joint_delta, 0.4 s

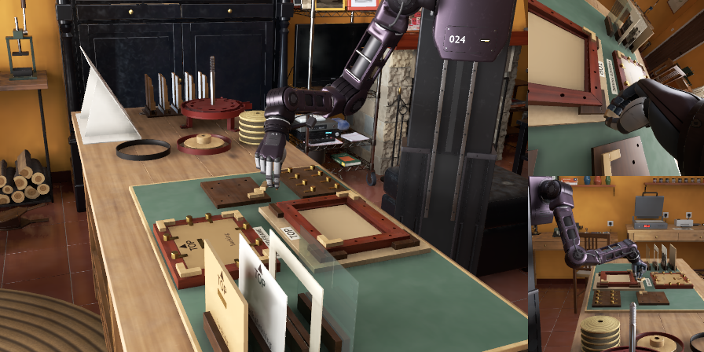R joints -14 22 36 102 43 -68 -29, 346 -417 84, 1 -1 -100, 100 -1 1, 9, tips 12 27 104, 20 49 106, 6 50 105, -8 36 47, -18 35 43. Torso joints 852. Base. Camera 1566 -136 568, -91 -23 -35, -25 97 2

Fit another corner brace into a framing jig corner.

R499625371429709511296491t501513495i499493497m500494498r500500500l500500500 B500500500
